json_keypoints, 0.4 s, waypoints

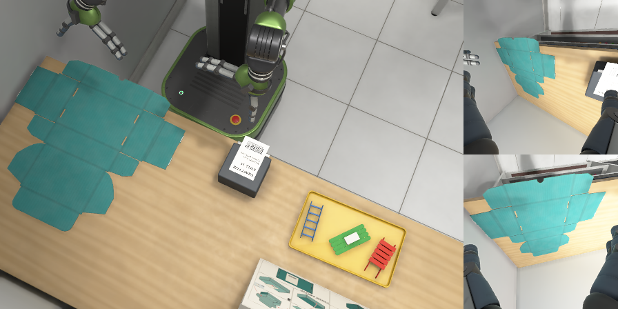R 451 -186 202, 37 17 -91, -6 99 16, 126, tips 0 -103 127, 12 102 129, -12 102 129. L 412 212 238, 23 -57 -79, 17 82 -55, 126, tips 0 103 127, 12 -102 129, -12 -102 129. Base. Camera 941 490 1489, -29 -14 -95, -47 88 2
{"right": {"points": [407.4, -206.9, 311.9, 456.1, -258.2, 190.6, 446.7, -114.3, 213.9], "thumb": [0.0, -102.6, 127.0], "index": [11.5, 102.0, 128.8], "middle": [-11.5, 102.0, 128.8]}, "left": {"points": [383.5, 280.4, 332.2, 424.0, 271.9, 197.9, 399.4, 151.9, 277.6], "thumb": [0.0, 102.9, 126.8], "index": [11.5, -102.1, 128.8], "middle": [-11.5, -102.1, 128.8]}, "base": [0.0, 0.0, 0.000]}

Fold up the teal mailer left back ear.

{"right": {"points": [405.5, -205.3, 312.9, 454.5, -256.9, 191.7, 445.1, -113.0, 214.7], "thumb": [0.0, -102.0, 127.3], "index": [11.5, 101.9, 129.2], "middle": [-11.5, 101.9, 129.2]}, "left": {"points": [381.6, 282.1, 332.3, 422.4, 273.2, 198.2, 397.6, 153.5, 278.1], "thumb": [0.0, 102.9, 127.1], "index": [11.5, -102.4, 128.6], "middle": [-11.5, -102.4, 128.6]}, "base": [11.5, -27.6, 0.050]}
